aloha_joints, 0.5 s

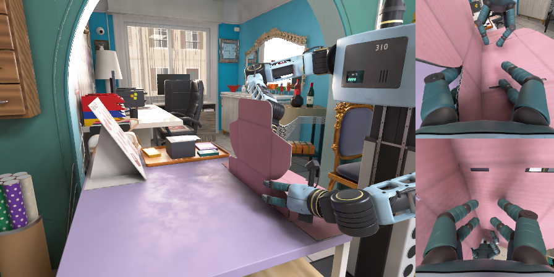R joints 78 43 -110 113 46 -46 -87, 463 -71 838, 38 31 -87, -93 13 -35, 32, tips 19 -18 131, 19 30 134, -19 18 131, -19 -18 131. L joints 29 29 -43 62 123 -67 -29, 495 69 838, 3 -97 -25, -96 4 -27, 55, tips 19 35 131, 19 -36 131, -19 -35 131, -19 35 131. Torso joints 721. Base. Camera 880 559 1130, -34 -91 -23, -94 35 -1
[0.515, 0.507, -0.743, 1.085, 2.145, -1.176, -0.498, 0.49, 0.019, 0.035, 0.131, 0.019, -0.036, 0.131, -0.019, -0.035, 0.131, -0.019, 0.035, 0.131, 1.361, 0.747, -1.923, 1.967, 0.804, -0.803, -1.520, 0.28, 0.019, -0.018, 0.131, 0.019, 0.030, 0.134, -0.019, 0.018, 0.131, -0.019, -0.018, 0.131, 0.721, 0.000, 0.000, 0.000]

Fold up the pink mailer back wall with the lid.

[0.510, 0.506, -0.743, 1.083, 2.141, -1.172, -0.509, 0.36, 0.019, 0.036, 0.131, 0.019, -0.028, 0.130, -0.019, -0.035, 0.131, -0.019, 0.037, 0.131, 1.384, 0.481, -1.717, 2.040, 0.738, -1.114, -0.946, 0.19, 0.019, -0.018, 0.131, 0.019, 0.018, 0.131, -0.019, 0.018, 0.131, -0.019, -0.018, 0.132, 0.720, 0.000, 0.000, 0.000]
